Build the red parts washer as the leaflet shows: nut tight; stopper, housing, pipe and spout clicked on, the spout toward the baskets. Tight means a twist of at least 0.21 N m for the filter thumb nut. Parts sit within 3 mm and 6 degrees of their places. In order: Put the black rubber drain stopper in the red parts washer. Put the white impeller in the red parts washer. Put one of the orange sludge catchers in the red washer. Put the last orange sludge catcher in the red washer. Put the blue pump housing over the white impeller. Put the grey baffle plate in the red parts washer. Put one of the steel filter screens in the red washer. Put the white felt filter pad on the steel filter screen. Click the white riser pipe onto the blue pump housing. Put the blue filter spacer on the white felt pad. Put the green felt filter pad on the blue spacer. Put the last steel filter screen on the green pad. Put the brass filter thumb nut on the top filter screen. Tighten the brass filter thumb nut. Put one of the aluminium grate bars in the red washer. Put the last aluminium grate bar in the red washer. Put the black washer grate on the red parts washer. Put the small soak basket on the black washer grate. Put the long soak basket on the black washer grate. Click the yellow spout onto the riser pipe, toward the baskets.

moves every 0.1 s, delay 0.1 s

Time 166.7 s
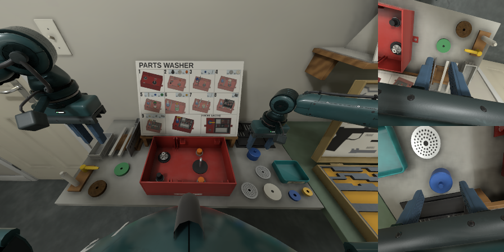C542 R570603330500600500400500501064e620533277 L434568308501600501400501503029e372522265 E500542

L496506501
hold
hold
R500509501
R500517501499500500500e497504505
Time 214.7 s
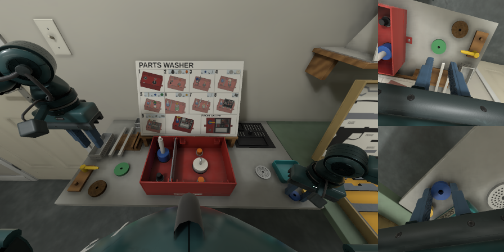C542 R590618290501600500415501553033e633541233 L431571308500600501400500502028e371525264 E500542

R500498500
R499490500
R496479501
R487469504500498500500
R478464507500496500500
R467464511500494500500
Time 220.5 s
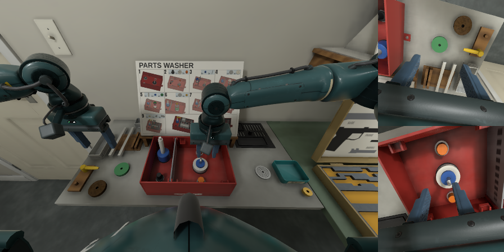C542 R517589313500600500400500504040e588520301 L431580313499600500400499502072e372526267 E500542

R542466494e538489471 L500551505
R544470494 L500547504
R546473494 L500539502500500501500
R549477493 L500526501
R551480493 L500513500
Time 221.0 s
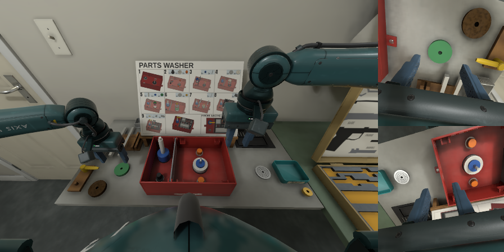C542 R538571310499600500400499504040e608515285 L431604315499600500400499502072e373533271 E500542

R551486492
R552492492
R545503493
R531516496e515514475
R517519498499500498500
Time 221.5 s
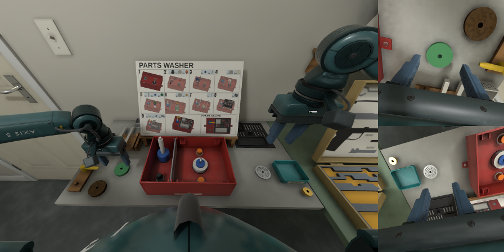C542 R563566306499600500400499504040e625522265 L431608315499600500400499502072e374534272 E500542

R507511500
hold
R500500500
hold
L501504500
L502512501500500499500e500500502
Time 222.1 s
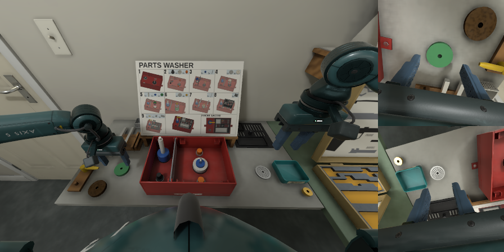C542 R567571305500600499400500504040e627524262 L431607315499600500400499502072e374534272 E500542

L502518501e503502505
L500521501
L500520500501500500500
L500515500
L500510499
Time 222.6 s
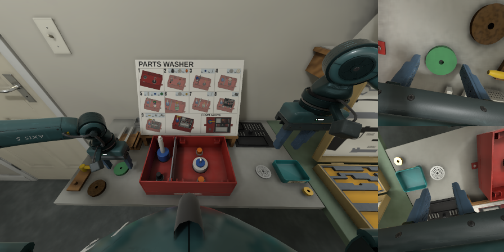C542 R567570305500600499400500504040e627524262 L432615315500600500400500502072e375535274 E500542

L500504500
hold
hold
L500500500500500500497
hold
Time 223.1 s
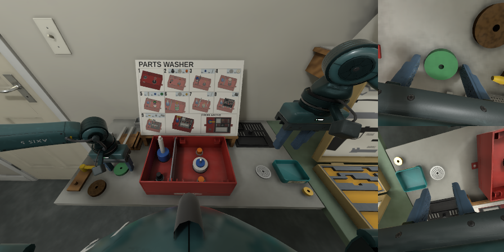C542 R567570305500600499400500504040e627524262 L432618315500600501400500502072e375536274 E500542

L500500500500500500497
hold
L500500500500500500497
hold
L500500500500500500497
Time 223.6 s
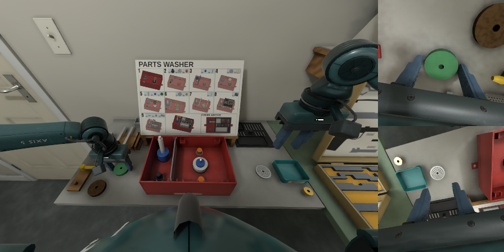C542 R567570305500600499400500504040e627524262 L432618315500600501400500502064e375536274 E500542

hold
L500500500500500500497
hold
L500500500500500500497
hold
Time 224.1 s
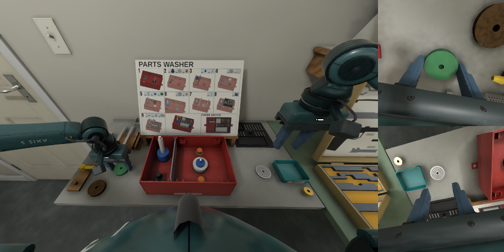C542 R567570305500600499400500504040e627524262 L432618315500600501400500502056e375536274 E500542

L500500500500500500497
hold
L500498500
L500489500500500500497
L502477499
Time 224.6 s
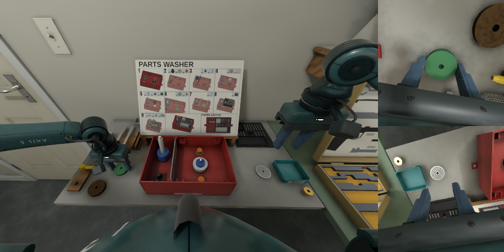C542 R567570305500600499400500504040e627524262 L432617315500600501400500502053e375536274 E500542

L509463495
L517455490
L526454487499500500497e507480508
L533458485499500500496
L541462485500500500508
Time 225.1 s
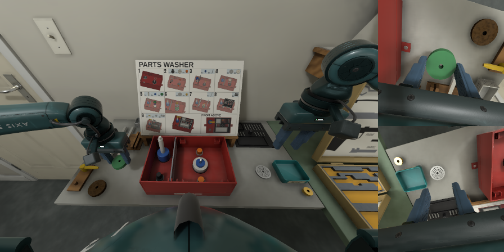C542 R567570305500600499400500504040e627524262 L440597311500600501400500502050e375530274 E500542

L546467486
L549472489499501500497
L552476491e540476535
L555481495499500500496e544476534
L557484498
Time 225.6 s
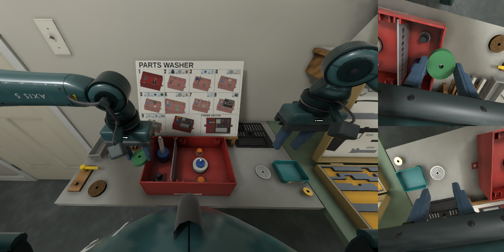C542 R567571305501600499400501504040e627525262 L465582305499600500400499502047e390519288 E500542

L557489502500500499500
L557494506
L557501511
L556507515e555501519
L550517518
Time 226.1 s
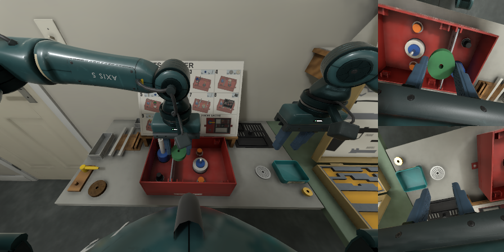C542 R567571305501600499400501504040e627524262 L494579308499600500400499502045e418513303 E500542

L541526518
L526530514
L512529508
L503522504
L500512502
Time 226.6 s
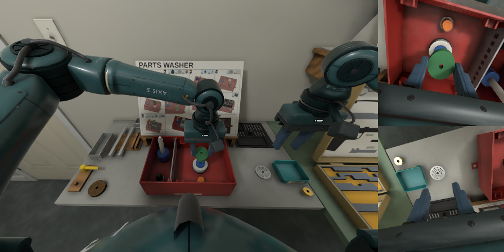C542 R567571305500600499400500504040e627524262 L510591314500600500400500502045e436519309 E500542

L499505501
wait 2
L500500500
hold
L501502500
L501503501
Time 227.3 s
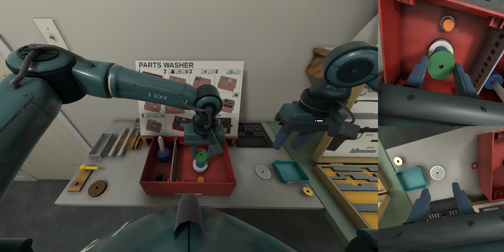C542 R567571305500600499400500504040e627524262 L509593314500600501400500502045e437521310 E500542

L500505501
L500505500
L500506500
L500507500
L500512500
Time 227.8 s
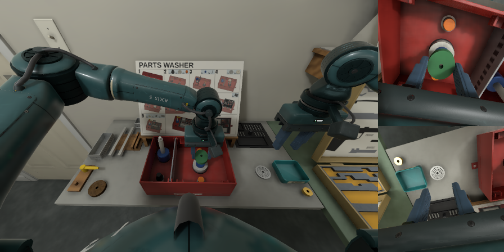C542 R567571305500600499400500504040e627524262 L510596314500600501400500502045e437522310 E500542

L500518500
L500522500
L500518501
L500512500
L500507500
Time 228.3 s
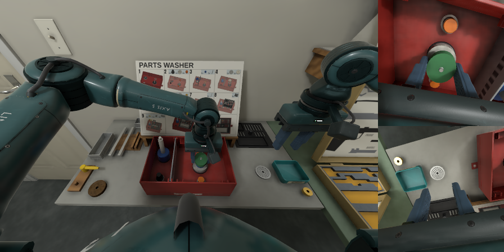C542 R567570305500600499400500504040e627524262 L510603315500600501400500502046e438527311 E500542

hold
hold
hold
L500499500500500500497
hold
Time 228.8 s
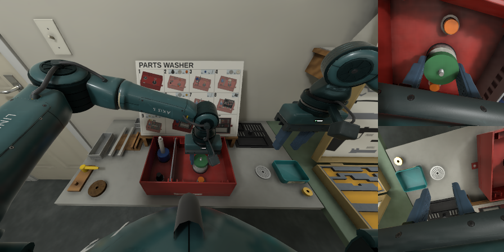C542 R567570305500600499400500504040e627524262 L510605315500600501400500502052e438527311 E500542

L500499500
L500499500500500500497
L500499500500500500508
L500500500500500500508
hold
L500500500500500500508
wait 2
R500500500500500500527 L500500500500500500512
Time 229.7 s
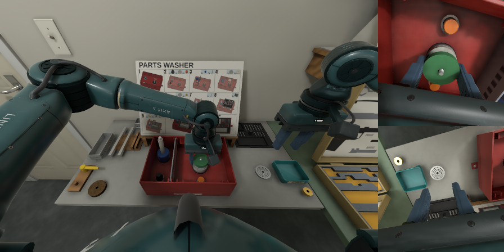C542 R567571305500600499400500504040e627524262 L510604314500600501400500502055e438527311 E500542

hold
hold
hold
hold
hold
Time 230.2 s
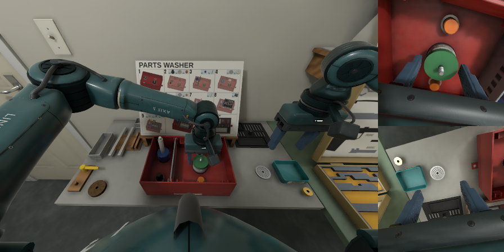C542 R567571305500600499400500504067e627524262 L510604315500600501400500502067e438527311 E500542

R500495501500502500500 L499493500
R501487502500507500500 L497479499e496484497
R502486503501512500500 L488467499e485479495
R503495503501516500500 L474462498e472478492
R503505504500518500500 L461464497e459480488
R503511505500518500500 L455467496
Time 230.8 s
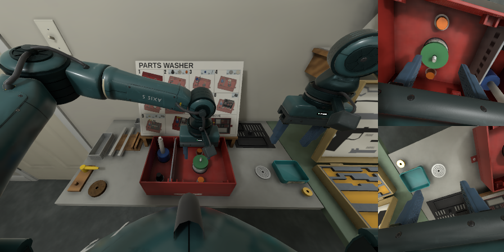C542 R568567306500600500402500519067e626523262 L504593314500600501400500502067e432520309 E500542

R504515505500518500500 L452471496
R504519505500518500500 L450473496
R504522504500519500500 L449476496
R504525504501519500500 L448478495e453494471
R504529504501518500500 L447479495e454496467
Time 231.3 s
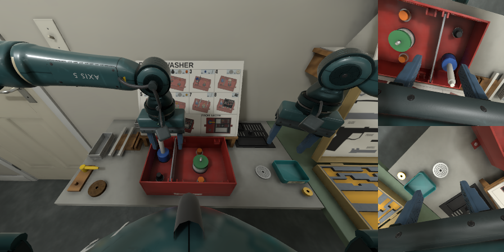C542 R570575308500600499413501550067e627526262 L480578312500600501400500502067e406514299 E500542

R504534505501518500500 L446480496e457501465
R503540505501517500500 L446483496e459507463
R503547504500516500500 L445485496e461510461
R502547502500512500500 L445489495e464514460
R501541502501506500500 L445493496e468516459
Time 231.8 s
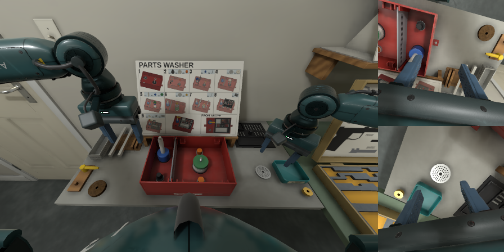C542 R572594311500600500434500575067e627531262 L452568310500600501400500502067e383515280 E500542

R500528501501502500500 L451502497e475517464
R500512500 L464514498
L480517499
R501500500 L492510500
L498502500
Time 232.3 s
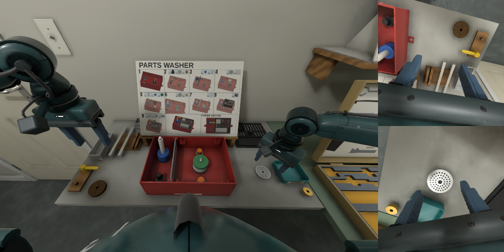C542 R572606311501600501438500579067e627534264 L431571309500600500400500502067e371524264 E500542

hold
hold
R501508500
R502517499499500500500
R501522499
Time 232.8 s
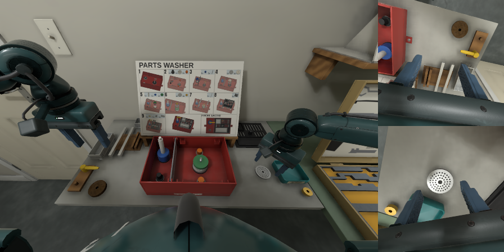C542 R572608311501600501438500579067e627534264 L431571309500600500400500502067e371524264 E500542

R500522500
R500519499e498503504
R500514500e499499504
R500507500e499499502
hold
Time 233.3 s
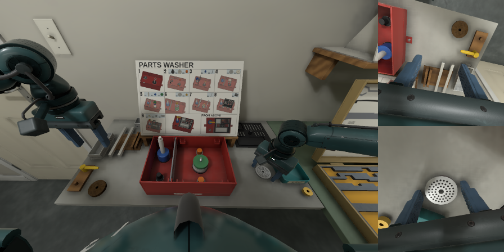C542 R573618311501600500438501579067e626537266 L431571309500600500400500502067e371525264 E500542

hold
hold
R500500500500500500460 L500500500
R500500500500500500460
R500500500500500500460
